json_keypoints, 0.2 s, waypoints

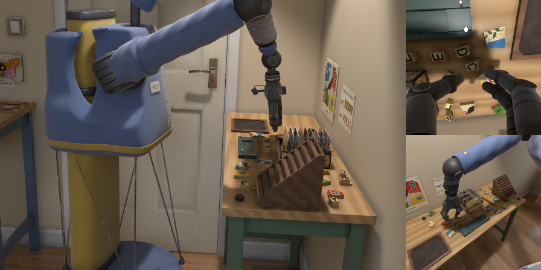R 612 108 896, 12 9 -99, -9 99 8, 38, tips 0 -31 176, 15 30 178, -15 29 178. Base. Camera 824 -1874 1414, -24 93 -28, 97 26 3
{"arm": {"points": [597.5, 96.5, 1014.5, 614.4, 78.8, 893.4, 609.1, 136.8, 898.3], "thumb": [0.0, -31.3, 176.5], "index": [15.2, 29.9, 177.8], "middle": [-15.2, 29.5, 177.7]}, "base": [0.0, 0.0, 0.000]}

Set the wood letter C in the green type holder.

{"arm": {"points": [596.2, 95.6, 996.1, 613.3, 78.0, 875.0, 607.2, 136.4, 880.0], "thumb": [0.0, -30.9, 176.6], "index": [15.2, 30.5, 177.9], "middle": [-15.2, 29.2, 177.8]}, "base": [0.0, 0.1, 0.000]}
